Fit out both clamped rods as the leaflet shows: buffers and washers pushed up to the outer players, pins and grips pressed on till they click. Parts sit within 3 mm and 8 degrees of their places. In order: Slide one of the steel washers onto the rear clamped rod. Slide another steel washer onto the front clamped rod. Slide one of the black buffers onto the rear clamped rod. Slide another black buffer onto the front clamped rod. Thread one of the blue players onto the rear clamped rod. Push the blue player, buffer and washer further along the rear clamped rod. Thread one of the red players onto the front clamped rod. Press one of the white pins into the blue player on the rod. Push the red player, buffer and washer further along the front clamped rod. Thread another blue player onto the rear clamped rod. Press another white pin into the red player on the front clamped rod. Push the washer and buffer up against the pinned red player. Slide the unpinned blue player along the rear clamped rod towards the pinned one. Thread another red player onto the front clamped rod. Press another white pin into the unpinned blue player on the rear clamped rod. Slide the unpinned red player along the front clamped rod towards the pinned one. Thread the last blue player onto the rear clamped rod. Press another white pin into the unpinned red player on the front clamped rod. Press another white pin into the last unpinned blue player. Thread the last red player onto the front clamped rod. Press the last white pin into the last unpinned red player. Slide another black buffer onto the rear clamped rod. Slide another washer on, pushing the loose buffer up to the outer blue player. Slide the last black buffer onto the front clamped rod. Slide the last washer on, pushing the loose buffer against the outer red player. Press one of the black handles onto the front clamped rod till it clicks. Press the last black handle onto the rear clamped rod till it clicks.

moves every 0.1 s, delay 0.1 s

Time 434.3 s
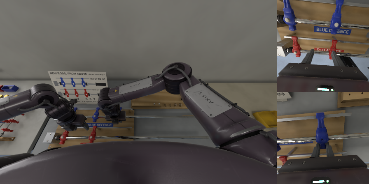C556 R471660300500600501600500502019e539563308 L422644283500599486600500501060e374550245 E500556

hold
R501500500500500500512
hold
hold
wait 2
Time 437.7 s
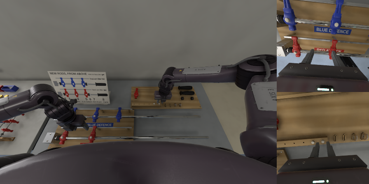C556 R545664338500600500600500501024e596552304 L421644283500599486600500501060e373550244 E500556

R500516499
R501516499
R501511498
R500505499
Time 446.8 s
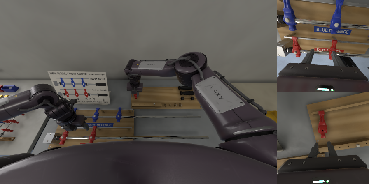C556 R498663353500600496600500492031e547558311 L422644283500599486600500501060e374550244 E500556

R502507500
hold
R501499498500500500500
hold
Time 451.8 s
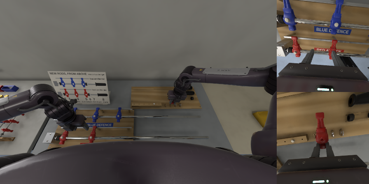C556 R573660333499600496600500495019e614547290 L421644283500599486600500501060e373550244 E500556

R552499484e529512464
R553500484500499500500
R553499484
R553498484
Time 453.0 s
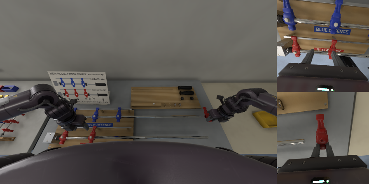C555 R624660296500600496600500499019e635552237 L421644284500599486600500501060e373550245 E500556

R499499445
R498500447500499500500e490500448
R493500455e489499457
R487499465e490497469
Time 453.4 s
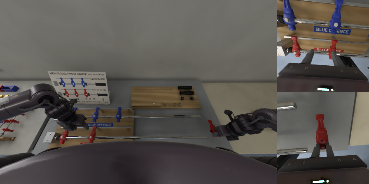C555 R623660274500600497600500501019e631551215 L421644284500599486600500501060e373550246 E500556

R484499479e494497484
R486500491e498500494
R492500498
hold
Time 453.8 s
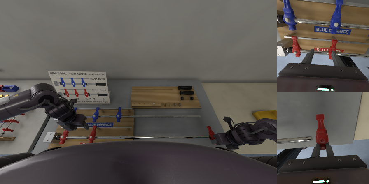C555 R618660269500600496600500501019e630551210 L421644284500599486600500501060e373550246 E500556

hold
hold
hold
hold
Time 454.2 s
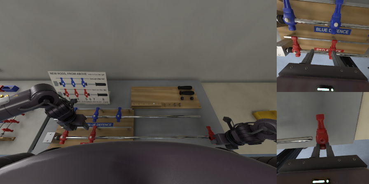C555 R618660268500600496600500501019e630551210 L421644284500599486600500501060e373550246 E500556

R499500500
R498500500
hold
hold
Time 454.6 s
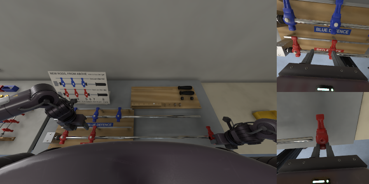C555 R618660269500600496600500501019e630551210 L421644284500599486600500501060e373550246 E500556

hold
R497497501
R494496503500499500500
R494497502
R495498500
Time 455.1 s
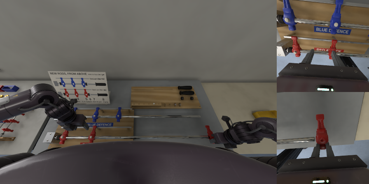C555 R616659270500600496600500502019e630551211 L421644284500599486600500501060e373550246 E500556

R496499499
R496499499
hold
hold
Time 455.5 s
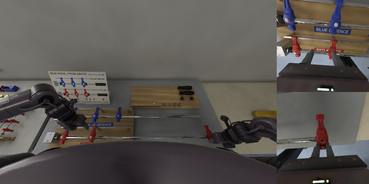C555 R614659270500600496600500502019e631551212 L421644284500599486600500501060e373550246 E500556

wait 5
R497499499
R493499499
R485499499
R477498499
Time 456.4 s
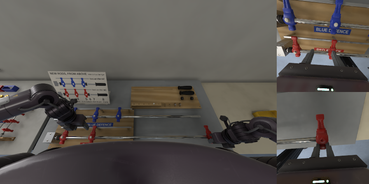C555 R613659269500600496600500501019e631551213 L421644284500599486600500501060e373550246 E500556

R473498499
R470498500
R462497500
R454497500501500500500e510498535
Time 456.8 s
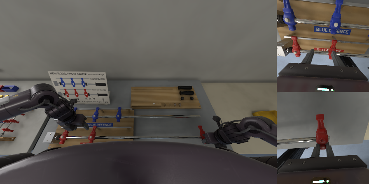C555 R601659269500600496600500501019e633550220 L421644284500599486600500501060e373550246 E500556

R448497500e508500549
R445497500
R446496500
R447496499502500501500
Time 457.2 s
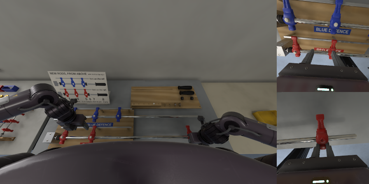C555 R578659269500600496600500501019e635553246 L421644284500599486600500501060e373550245 E500556

R446496499
R445495500
R445495500
R445496500502500500500
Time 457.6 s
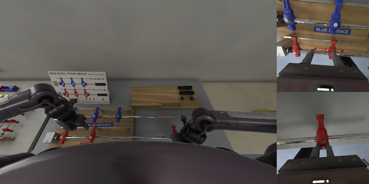C556 R555659268500600496600500501019e621563279 L421644284500599486600500501060e373550245 E500556

R445495500e435522563
R446495500e429511555
R446495500502500501500e422496548
R447496500503499501500e419484540
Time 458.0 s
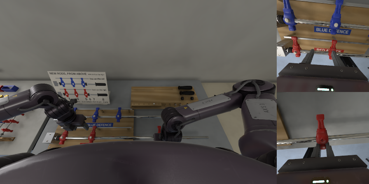C556 R532659268500600497600500501019e591569303 L421644283500599486600500501060e373550244 E500556

R446496500e419480528
R447495500503500500500e429487516
R448496500e436488507
R449496500e443490500
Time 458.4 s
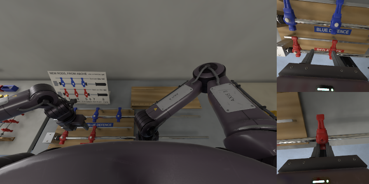C556 R509659268501600499600499501019e559564311 L422644283500599486600500501060e374550244 E500556

R456496500e456497496
R464496500502500501500e469502495
R472496500e476501495
R478496500e481500495
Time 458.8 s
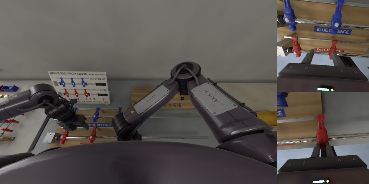C556 R492659268501600500600499501019e544564309 L422644283500599486600500501060e374550245 E500556

R485495500e491500497
R493495500e499498500
Re502498501 L500500499
hold
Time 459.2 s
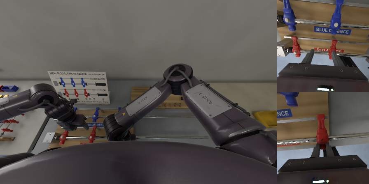C556 R487659268501600501600499501019e541564309 L422644284500599486600500501060e373550245 E500556

hold
hold
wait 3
R490495500499499502500
R484495500
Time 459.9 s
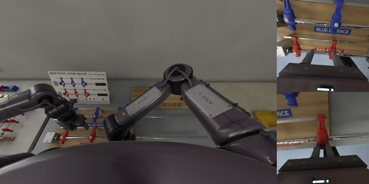C556 R486659268501600500600499501019e540565308 L421644284500599486600500501060e373550245 E500556

R480495500498499501500
R478495500
R481495500498500502500
R485494500498500502500
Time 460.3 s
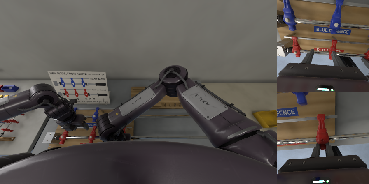C556 R480659268502600499600498501019e535565307 L421644284500599486600500501060e373550245 E500556

R487494500
R486494500
R486494500
hold
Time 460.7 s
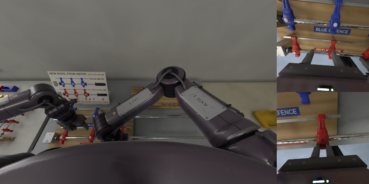C556 R477659268502600498600498501019e533565306 L421644284500599486600500501060e373550245 E500556

hold
hold
hold
R492495500
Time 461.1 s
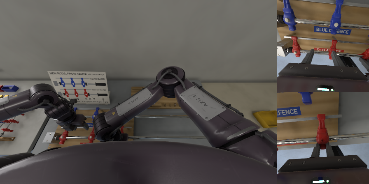C556 R477659268502600498600498501019e533565306 L421644284500599486600500501060e373550245 E500556

R490498500499500502512
hold
hold
hold
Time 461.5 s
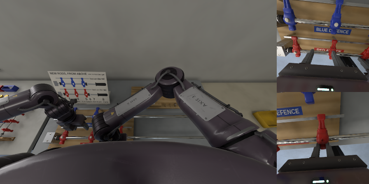C555 R475659268501600498600499501028e533565306 L421644284500599486600500501060e374550245 E500556

hold
hold
hold
hold
